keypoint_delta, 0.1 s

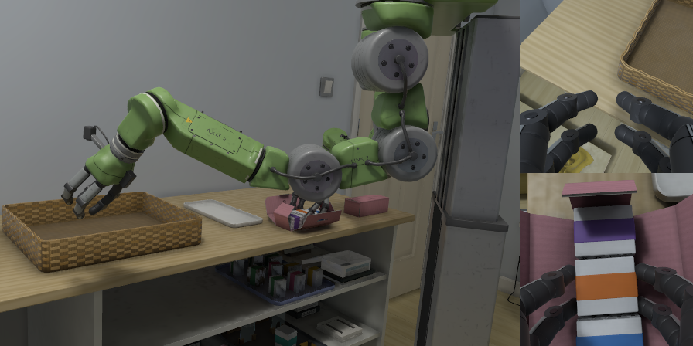R 171 404 1558, -34 91 -25, -60 -1 80, 53, tips 19 -35 146, 18 34 146, -18 35 146, -18 -33 146. L -334 258 960, -59 77 26, 40 0 92, 17, tips 18 17 147, 18 -16 147, -18 -16 147, -18 17 146. Base. Camera 1242, 1 18 98, 100 -6 0

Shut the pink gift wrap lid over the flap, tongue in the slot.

R500500500509500488491500512t500491500i500509500m500508500r500490500 L500500500500500500500500500t500500500i500500500m500500500r500500500 B500500500
